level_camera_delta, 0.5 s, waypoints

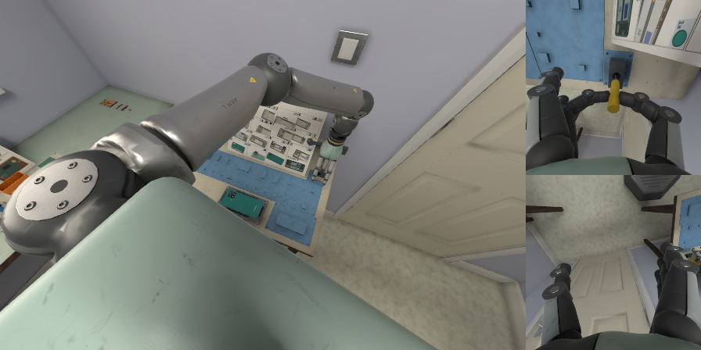R 519 289 0, 0 100 0, -84 0 55, 126, tips 0 -75 145, 23 74 147, 0 74 147, -23 74 147. L 256 621 430, -3 100 -6, 38 6 92, 8, tips 0 15 128, 23 -77 146, 0 -11 130, -23 -78 144. Base. Head 33 58. Camera 1502, 0 85 53, 100 0 0

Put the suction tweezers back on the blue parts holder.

R500500500500500500500 L501519500501500499492t500481486i500499499m500531474r500500500 B500500500
